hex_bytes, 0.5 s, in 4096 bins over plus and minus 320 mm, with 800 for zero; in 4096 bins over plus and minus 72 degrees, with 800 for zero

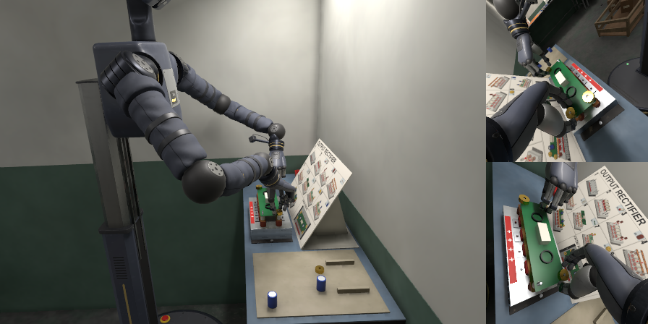R 103 517 1006, 0 100 -2, 68 1 73, 31, tips 14 24 125, 23 69 125, 6 70 125, -10 40 66, -21 39 59. L 100 515 1222, 0 100 0, 14 0 99, 30, tips 15 -25 124, 23 -69 125, 7 -69 125, -10 -40 66, -21 -39 60. Base. Camera 1475, -1 32 95, 100 4 0

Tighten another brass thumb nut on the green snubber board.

7FA8007FF7F88026E5AF18008008008008008008008008008008008008008008007FF7FC800800800800B08800800800800800800800800800800800800800800800800800800
